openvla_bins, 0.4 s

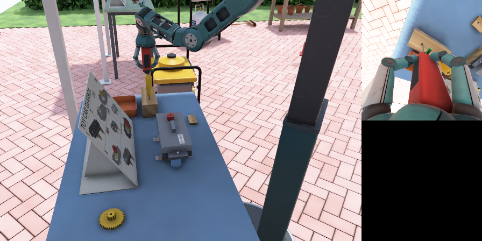R -162 -268 1382, -1 86 51, 16 51 -85, 36, tips 0 -19 150, 26 15 151, -26 15 151. Base. Camera 727, 1 -84 -54

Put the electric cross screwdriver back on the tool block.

127 140 136 127 128 129 36 128 128 128 128 128 128 128 128 128 128 128 128
